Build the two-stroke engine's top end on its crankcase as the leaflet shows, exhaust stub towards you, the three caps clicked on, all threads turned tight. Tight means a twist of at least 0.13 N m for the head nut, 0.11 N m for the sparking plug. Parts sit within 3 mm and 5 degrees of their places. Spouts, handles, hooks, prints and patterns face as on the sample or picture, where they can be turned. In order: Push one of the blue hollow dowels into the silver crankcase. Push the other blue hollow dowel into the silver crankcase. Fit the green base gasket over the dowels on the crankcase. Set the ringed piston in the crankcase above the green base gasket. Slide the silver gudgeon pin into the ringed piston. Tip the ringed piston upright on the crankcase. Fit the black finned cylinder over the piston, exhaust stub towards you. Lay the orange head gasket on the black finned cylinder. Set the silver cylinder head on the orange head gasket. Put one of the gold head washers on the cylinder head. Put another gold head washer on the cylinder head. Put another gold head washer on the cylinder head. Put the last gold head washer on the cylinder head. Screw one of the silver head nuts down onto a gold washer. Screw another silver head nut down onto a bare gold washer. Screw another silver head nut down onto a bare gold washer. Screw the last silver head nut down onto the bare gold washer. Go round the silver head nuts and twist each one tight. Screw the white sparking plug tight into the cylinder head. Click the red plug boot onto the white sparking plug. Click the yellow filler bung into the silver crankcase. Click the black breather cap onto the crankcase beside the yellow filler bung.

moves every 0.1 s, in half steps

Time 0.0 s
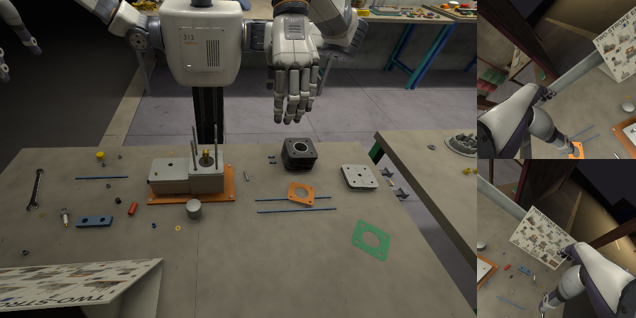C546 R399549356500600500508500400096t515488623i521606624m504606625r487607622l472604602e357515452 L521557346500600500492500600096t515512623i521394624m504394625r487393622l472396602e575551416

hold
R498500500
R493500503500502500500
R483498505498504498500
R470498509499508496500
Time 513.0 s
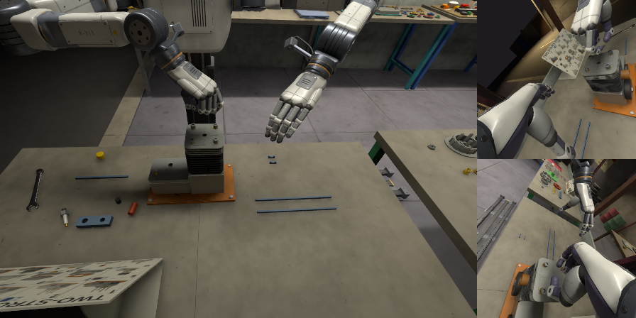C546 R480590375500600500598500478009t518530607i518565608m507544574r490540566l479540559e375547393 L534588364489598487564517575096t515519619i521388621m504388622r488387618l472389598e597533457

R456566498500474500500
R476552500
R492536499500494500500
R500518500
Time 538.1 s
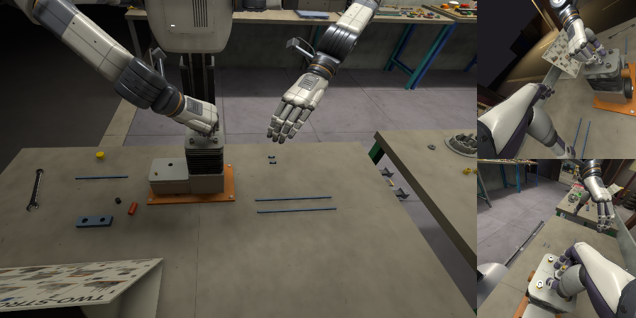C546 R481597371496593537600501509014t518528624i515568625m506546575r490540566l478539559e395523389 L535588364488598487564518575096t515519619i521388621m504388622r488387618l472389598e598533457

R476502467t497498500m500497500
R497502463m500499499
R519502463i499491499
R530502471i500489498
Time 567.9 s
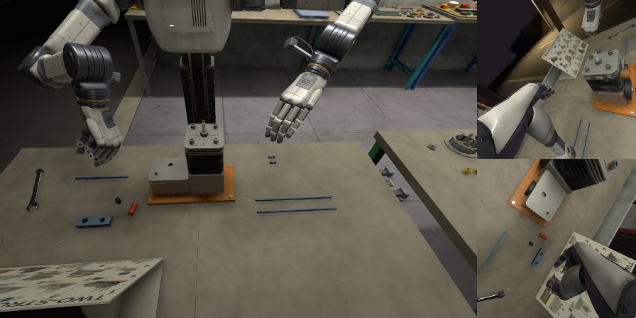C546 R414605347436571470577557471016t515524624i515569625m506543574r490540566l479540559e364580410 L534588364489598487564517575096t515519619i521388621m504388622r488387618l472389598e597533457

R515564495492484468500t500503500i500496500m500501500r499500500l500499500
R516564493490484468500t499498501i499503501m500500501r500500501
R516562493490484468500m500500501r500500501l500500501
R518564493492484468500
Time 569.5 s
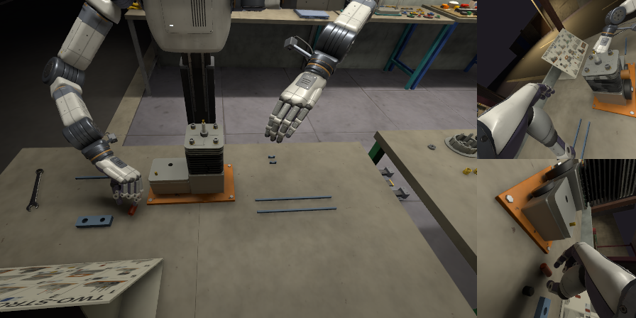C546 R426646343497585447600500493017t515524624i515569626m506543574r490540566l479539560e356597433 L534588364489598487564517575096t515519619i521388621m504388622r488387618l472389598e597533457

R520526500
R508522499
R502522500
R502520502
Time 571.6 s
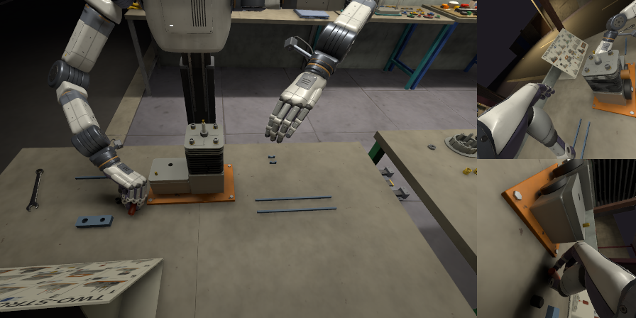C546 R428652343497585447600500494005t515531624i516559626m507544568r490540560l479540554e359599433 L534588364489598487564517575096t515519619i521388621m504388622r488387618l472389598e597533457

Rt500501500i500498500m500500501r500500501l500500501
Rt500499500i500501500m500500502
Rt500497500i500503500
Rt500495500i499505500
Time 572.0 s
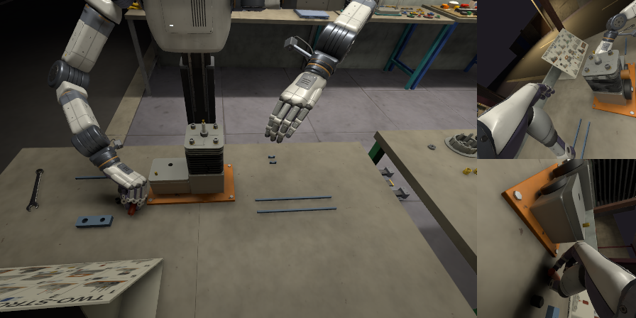C546 R428652343497585447600500494008t514529624i516560626m507544570r490540562l479540556e359599433 L534588364489598487564517575096t515519619i521388621m504388622r488387618l472389598e597533457

Rt500491500i499512500m500500502r500500502l500500502
Rt500495500i499513499l500499502
Rt501499500i500510499m500500502r500500502l500499503
Rt501502500i500504499m500500502r500500502l500500502
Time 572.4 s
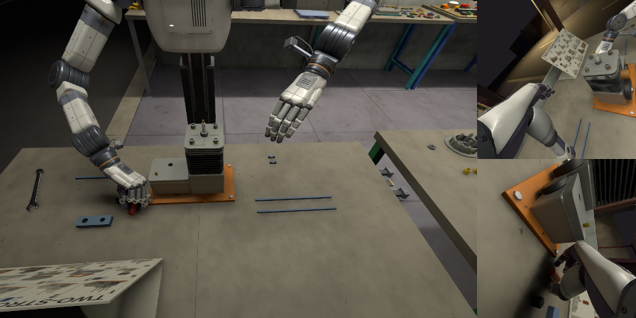C546 R428652343497585447600500494021t514522624i515573625m507544572r490540564l479539558e359599433 L534588364489598487564517575096t515519619i521388621m504388622r488387618l472389598e597533457

Ri500498500l500500502
Rt501502500i500496501m500500502r500500502
Rt501502500
Ri500498500
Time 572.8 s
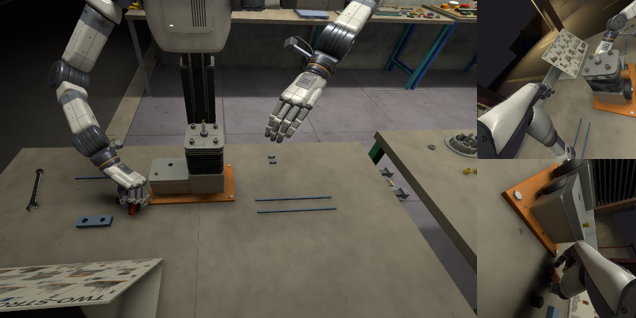C546 R428652343497585447600500494017t515524625i515570626m507543574r491540566l478539560e359599433 L534588364489598487564517575096t515519619i521388621m504388622r488387618l472389598e597533457

hold
hold
hold
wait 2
R500486498
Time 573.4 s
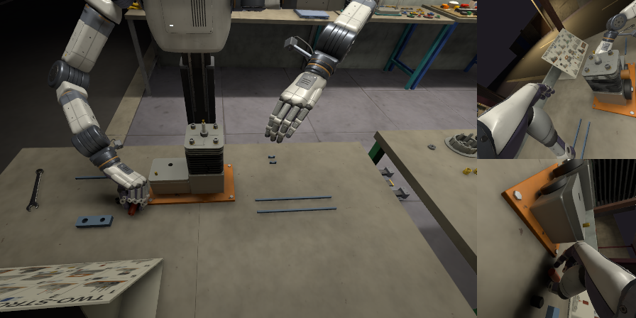C546 R428652343497585447600500494017t515525625i515570625m507544574r490540566l478539560e359599433 L534588364489598487564517575096t515519619i521388621m504388622r488387618l472389598e597533457

R500472498
R500464500t500499500
R500466502
R500478500
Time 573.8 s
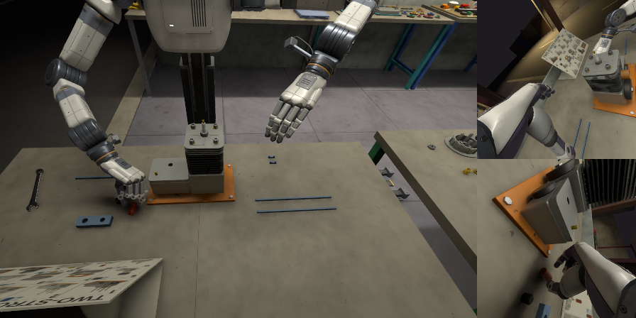C546 R428646343497584447600500494017t515524625i515570625m507544574r490540566l478539560e357597433 L534588364489598487564517575096t515519619i521388621m504388622r488387618l472389598e597533457

hold
hold
R488500498500498500500
R476500498500496500500
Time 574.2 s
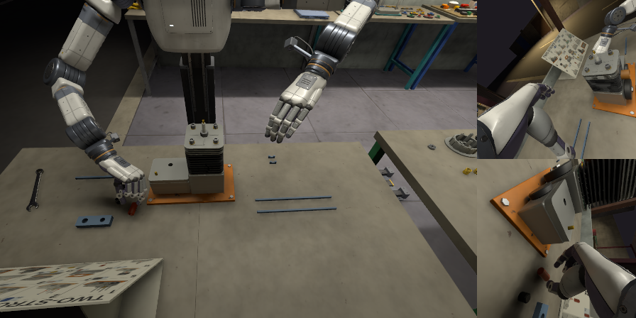C546 R427645343497585447600500494017t515524625i515570625m507544574r490540566l478539560e357597433 L534588364489598487564517575096t515519619i521388621m504388622r488387618l472389598e597533457

R480500498
R492500501500498500500
hold
hold
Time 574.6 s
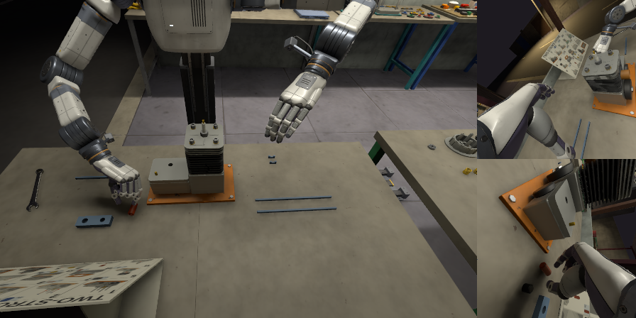C546 R424645342498585447600500496017t515524625i515570625m507544574r490540566l478539560e355596433 L534588364489598487564517575096t515519619i521388621m504388622r488387618l472389598e597533457

R512510500
R520522500
R518526499
R508524499
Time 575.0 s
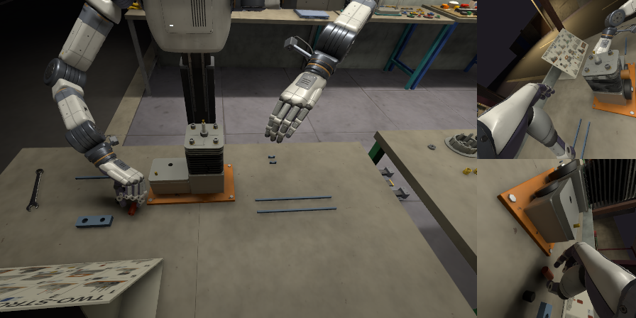C546 R427648342498585447600500496017t515524625i515570625m507544574r490540566l478539560e358598432 L534588364489598487564517575096t515519619i521388621m504388622r488387618l472389598e597533457

R502522500
R500522500
R500514500
hold
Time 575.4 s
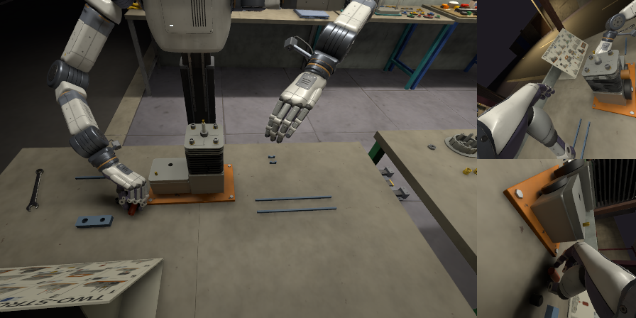C546 R427652342498585447600500496017t515524625i515570625m507544574r490540566l478539560e359599433 L534588364489598487564517575096t515519619i521388621m504388622r488387618l472389598e597533457

hold
Rt500506500i500496500
hold
Rt501506500i500495500
Rt501505500i500495500
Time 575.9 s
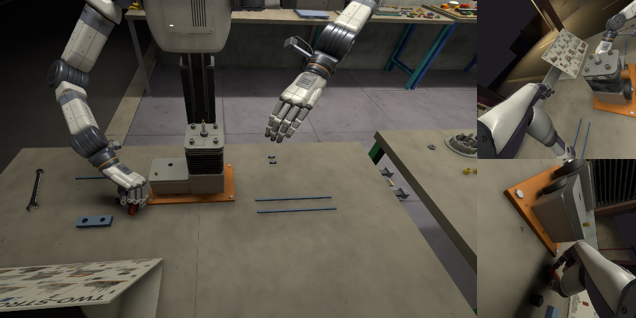C546 R428652342498585447600500496011t514529625i515566625m507544574r490540566l478539560e359599433 L534588364489598487564517575096t515519619i521388621m504388622r488387618l472389598e597533457

Rt501505500i501495500
Rt501505500i501495500
Rt501505500i501495500
Rt500503499i500497499
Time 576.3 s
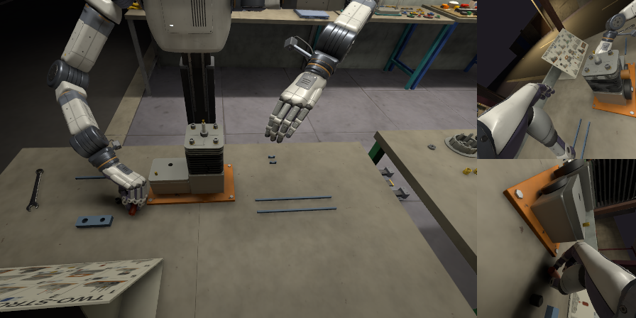C546 R428652342498584447600500496005t515533625i516562626m507544574r490540566l478539560e359599433 L534588364489598487564517575096t515519619i521388621m504388622r488387618l472389598e597533457

R500502500t501507498i501493498m500500498r500501498l501500499
Rt501510496i501490496m500500497r500500497l501500497
Rt501506498i501494498m500500497
Rt501505499i501495499m500500497r500500497l500500497
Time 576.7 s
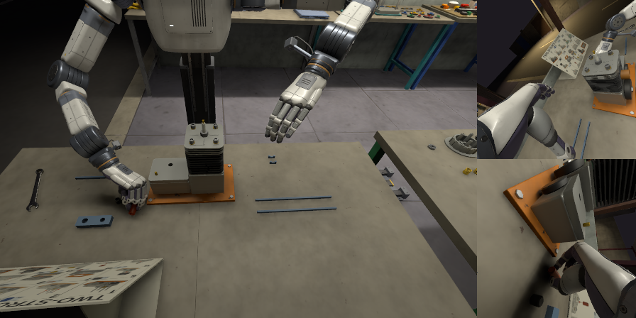C546 R428652342498585447600500496004t515533624i515561625m507544572r491540564l479539557e359599433 L534588364489598487564517575096t515519619i521388621m504388622r488387618l472389598e597533457

Ri501496499m500500497r500500497
Rm500500497l500501498
Rm500500497r499501498
R500498500l500501499
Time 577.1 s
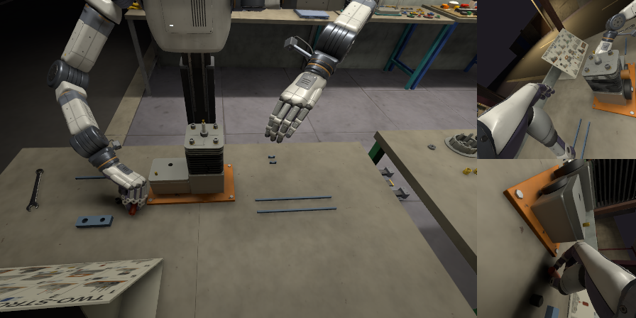C546 R428652342498585447600500496004t515533625i516561625m507544568r490540561l479540555e359599433 L534588364489598487564517575096t515519619i521388621m504388622r488387618l472389598e597533457

R500482500t501506498i501494498l500501499
R500460500502500500500t500505498i500495498r500501499
R502434498513502496500i500495499
R506420499524506492500i500496499
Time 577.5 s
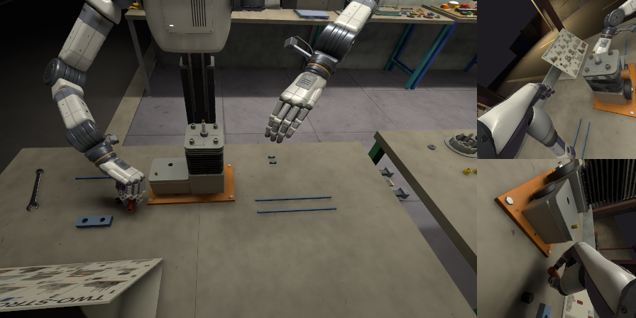C546 R428645343498586450600499495004t515533624i515561625m507544567r490541559l478541554e357596431 L534588364489598487564517575096t515519619i521388621m504388622r488387618l472389598e597533457

R520418504532510490500t501506499i501495499
R535424511535512488500t501505499
R548428517537512487500
R551430520537510487500
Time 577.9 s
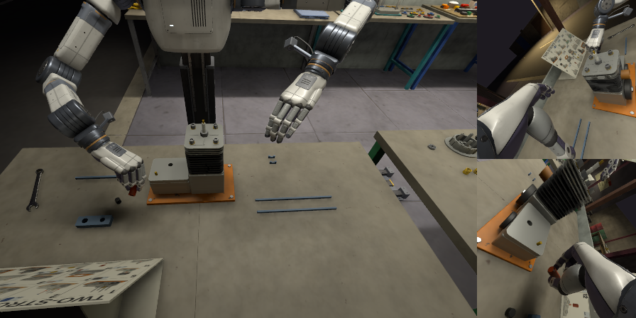C546 R434629345503596472599493486004t515533624i516561625m507544567r490541559l478541554e360592423 L534588364489598487564517575096t515519619i521388621m504388622r488387618l472389598e597533457

R553432520535510488500
R551432520535510488500
R551432520537510489500
R551432520537510489500
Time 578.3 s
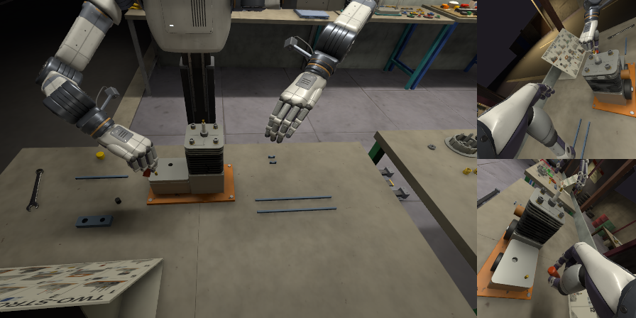C546 R446614351511599498597489477004t515533624i516561625m507544567r490542559l478541554e366589415 L534588364489598487564517575096t515519619i521388621m504388622r488387618l472389598e597533457

R551434520537512489500
R549436519535512486500
R549436519535510486500
R551434520537510489500
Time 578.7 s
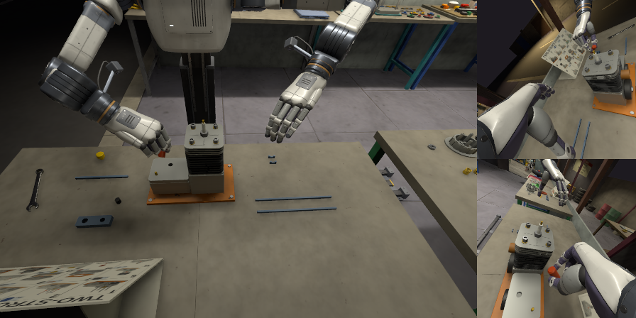C546 R457600356521595522593488466004t515533624i516561625m507544567r490542559l478541554e374586409 L534588364489598487564517575096t515519619i521388621m504388622r488387618l472389598e597533457

R551434520537510489500
R551434520535510488500
R551438522535512488500
R551436522537512487500
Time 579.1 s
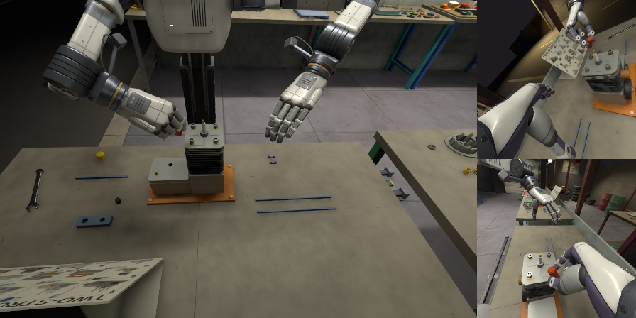C546 R468586361531584544589491456004t515533624i516561625m507544567r490542559l478541554e382584404 L534588364489598487564517575096t515519619i521388621m504388622r488387618l472389598e597533457

R549436521535510486500
R549440519535510488500
R545460519537512489500
R536486515535512488500
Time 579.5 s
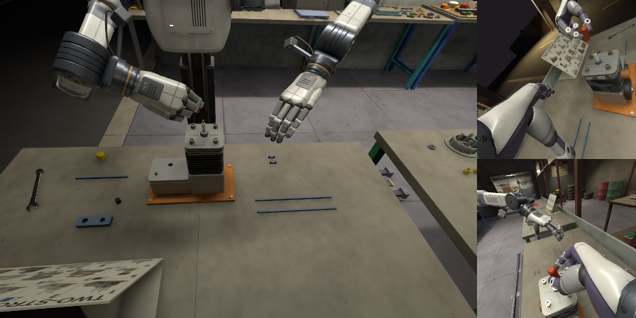C546 R479573366542567561585496447004t515533624i516561625m507544567r490542559l478541554e389583401 L534588364489598487564517575096t515519619i521388621m504388622r488387618l472389598e597533457

R517526507530510489500
R504554503522506492500
R498546500513504494500
hold
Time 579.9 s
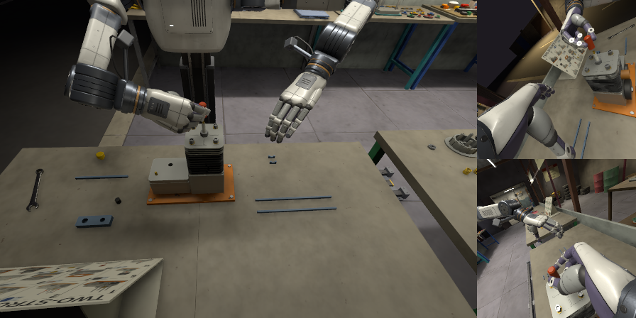C546 R481579368549554569582500442004t515533624i516561625m507544567r490542559l478541554e390590406 L534588364489598487564517575096t515519619i521388621m504388622r488387618l472389598e597533457

R500502500
hold
R500502500
R500506500498500502500
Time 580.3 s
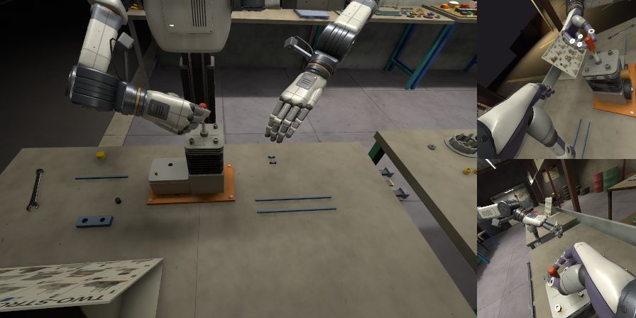C546 R481580368549553569581500442004t515533624i516561625m507544567r490542559l478541554e390590406 L534588364489598487564517575096t515519619i521388621m504388622r488387618l472389598e597533457

R500512502496500501500
R500516502496500501500
R500516500
R500516500
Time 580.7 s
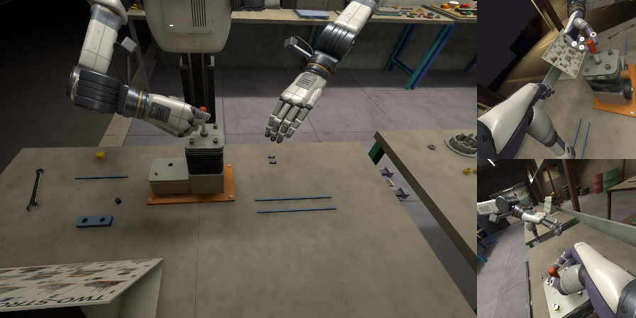C546 R481583368549555568581499442004t515533624i516561625m507544567r490542559l478541554e390591407 L534588364489598487564517575096t515519619i521388621m504388622r488387618l472389598e597533457

R500516500
R500518500t499505499
R500520500
R500522500
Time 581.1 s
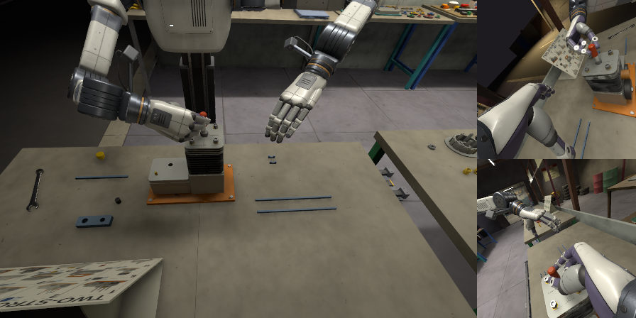C546 R481587368549555568581499442004t514533625i516561625m507544567r490542559l478541554e390592408 L534588364489598487564517575096t515519619i521388621m504388622r488387618l472389598e597533457

R500522500
R500514500
hold
Rt500506498i501494498
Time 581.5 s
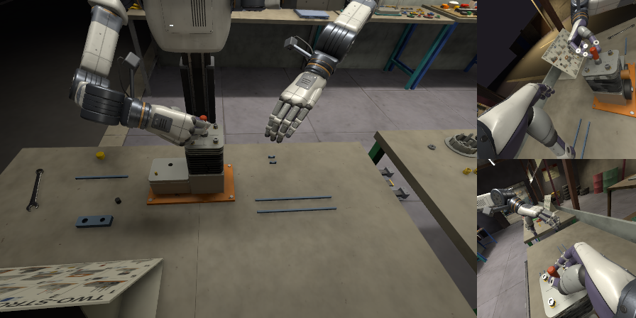C546 R481590368549555568581499442004t515533625i516561625m507544567r490542559l478541554e390593409 L534588364489598487564517575096t515519619i521388621m504388622r488387618l472389598e597533457

Rt500507498i501493498m500500499r500501499l500500499
Rt500506498i501494498
Rt500502500i500498500r500500499
Rt500499500i500501500m500500501r500499501l500500501
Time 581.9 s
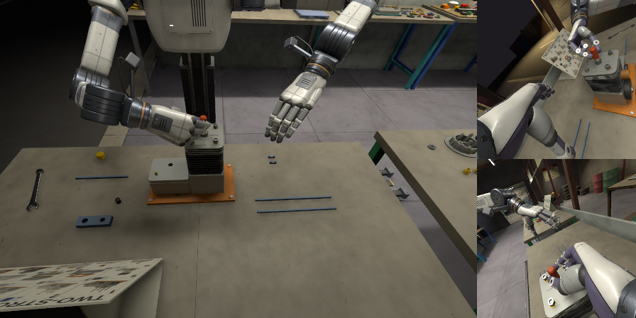C546 R481590368549555568581499442004t516533625i516561625m507544566r490542558l478541553e390593409 L534588364489598487564517575096t515519619i521388621m504388622r488387618l472389598e597533457

Rt499497500i499504500
Rt499495500i499505500
Rt499492500i499507500m500500502r500500502l501499502
Rt500495500i500504500m500499504l501498503
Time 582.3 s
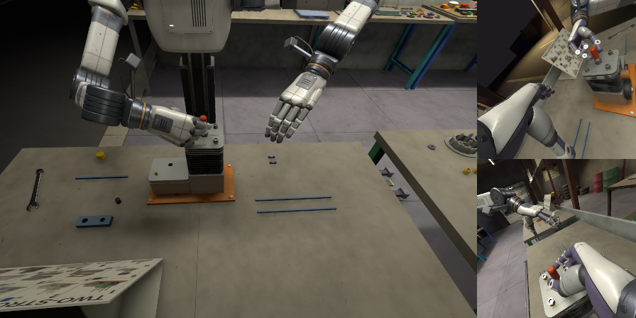C546 R481590368549555568581499442013t515528625i515567625m507544568r490541560l478541555e390593409 L534588364489598487564517575096t515519619i521388621m504388622r488387618l472389598e597533457

Rr500500502l501499504
Rm499499503r500500502l500499503
Rm499500502r500500502
Rm500500502r500500502l500500501
Rm500501502r500500502
hold
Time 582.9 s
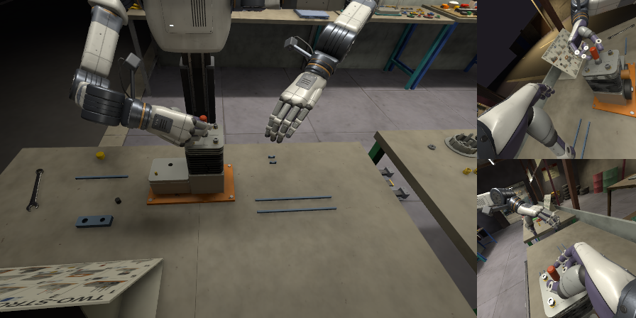C546 R481590368549555568581499442016t515525625i516569625m506543573r490541564l478539559e390593409 L534588364489598487564517575096t515519619i521388621m504388622r488387618l472389598e597533457

R500496500r500499501
R500474500r500499501
R498454502
R486460510l500500501
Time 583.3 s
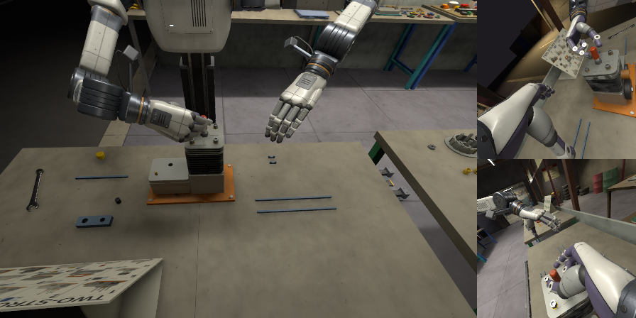C546 R481587368549555568581499442016t515525625i516569625m506543574r490540565l478539559e390592407 L534588364489598487564517575096t515519619i521388621m504388622r488387618l472389598e597533457

R474482520
R477498516
R486506508
R498514502
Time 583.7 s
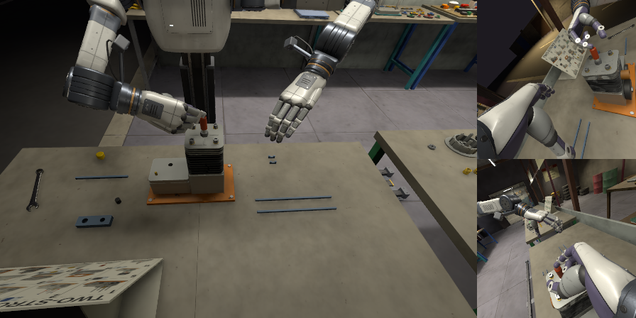C546 R477583371549555568581499442016t515525625i516569625m506543574r490540566l478539560e386592409 L534588364489598487564517575096t515519619i521388621m504388622r488387618l472389598e597533457

R500524500i499499500
R500532500
R500540500
R498548500
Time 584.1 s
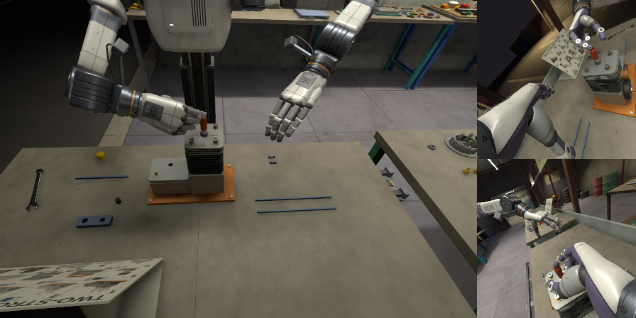C546 R477584371550554567581497442016t515525625i518568625m506544574r490540566l478539560e386593410 L534587365489598486564518575096t515519619i521388621m504388622r488387618l472389598e597533457

R500554502
R502554502i495499500
Ri493498500
hold
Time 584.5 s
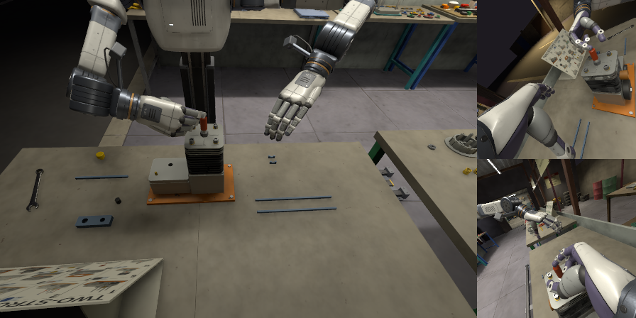C546 R476585370553553566581493441016t515525625i520569626m506544574r490540566l478539560e386595411 L533587365489598486564518575096t515519619i521388621m504388622r488387618l472389598e597533457

Ri492498500
Ri491498500
Ri491497500
R504548503i491497500
R504534503i491497499
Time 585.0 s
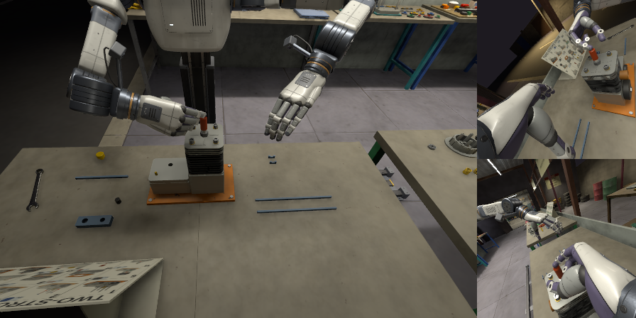C546 R477584370553553566581493442016t515525625i518569626m506544574r490540566l478539560e386595411 L534587365489598486564518575096t515519619i521388621m504388622r488387618l472389598e597533457

R504516503i491497499
R502498500
R500486500i493498499
R500486502i494498498
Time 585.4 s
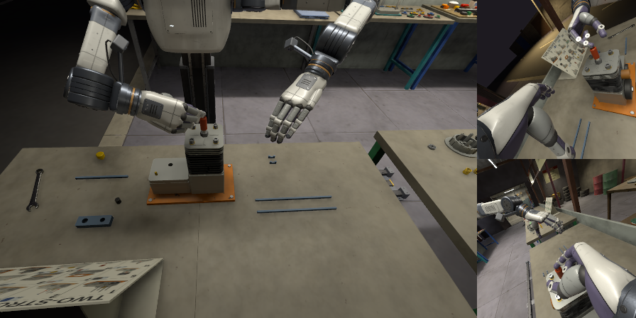C546 R477582371549555568581498442015t515525625i514567626m506544574r490540566l478539560e386593409 L534588364489598487564517575096t515519619i521388621m504388622r488387618l472389598e597533457

R500490502i497500499
Ri500501500
Ri500501500
hold
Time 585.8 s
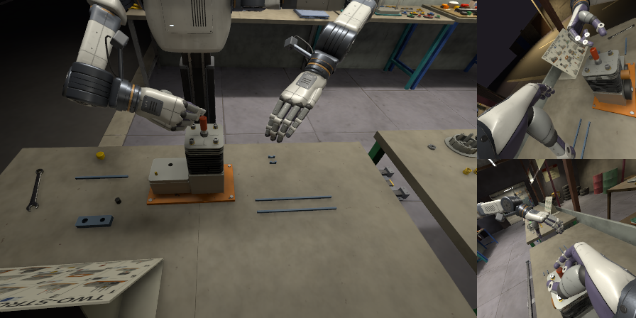C546 R477581371549555568581499442016t515525625i515568626m506544574r490540566l478539560e386592409 L534587364489598487564517575096t515519619i521388621m504388622r488387618l472389598e597533457

hold
Ri500501500
R500500500
hold
hold
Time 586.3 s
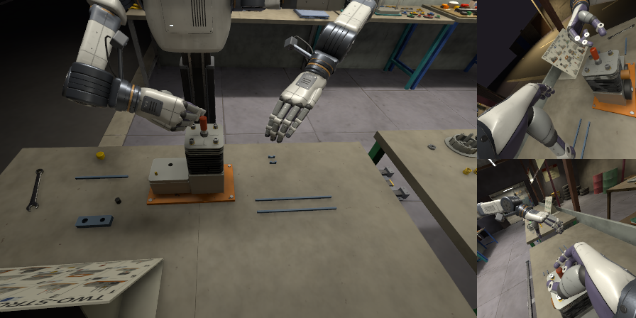C546 R477581371549555568581499442016t515525625i515568626m506544574r490540566l478539560e386592408 L534588364489598487564517575096t515519619i521388621m504388622r488387618l472389598e597533457

R466488508495504507500t500495500i500505500
R431478520489510514500
R405488527486516520500
R398506532486516522500
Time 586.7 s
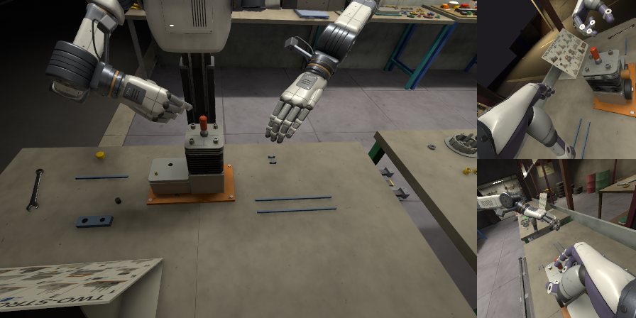C546 R465579374548564561577502437023t515520625i515573626m506544574r490540566l478539560e375590412 L534588364489598487564517575096t515519619i521388621m504388622r488387618l472389598e597533457

R403528529486516522500
R412546526486516522500
R416558525486516522500
R418562525486516522500
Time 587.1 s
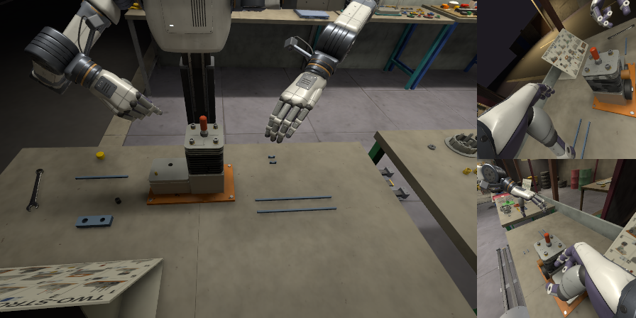C546 R445588379543577547568507427023t515520625i515573626m506544574r490540566l478539560e356589424 L534588364489598487564517575096t515519619i521388621m504388622r488387618l472389598e597533457

R416564525486516522500
R418562525486516522500
R418562525486516522500
R418564525486516522500
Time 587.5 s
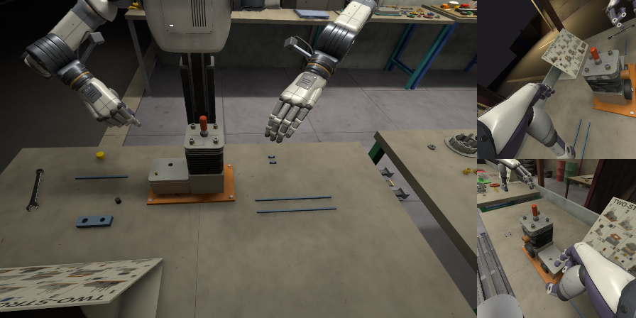C546 R427602384535587533557508418023t515520625i515573626m506544574r490540566l478539560e340585442 L534588364489598487564517575096t515519619i521388621m504388622r488387618l472389598e597533457

R418564525485516524500
R418564525485518524500
R418564525484518521500
R418566525484518521500
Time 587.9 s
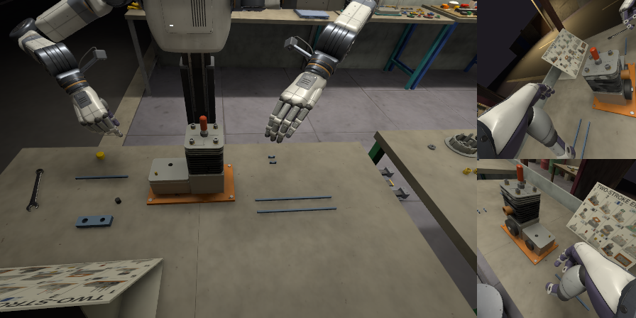C546 R409615389524595519545507411023t515520625i515573626m506544574r490540566l478539560e328574459 L534588364489598487564517575096t515519619i521388621m504388622r488387618l472389598e597533457

R418566525486516522500
R420564526486516522500e478446555
R420564526486516522500
R424568527486516522500
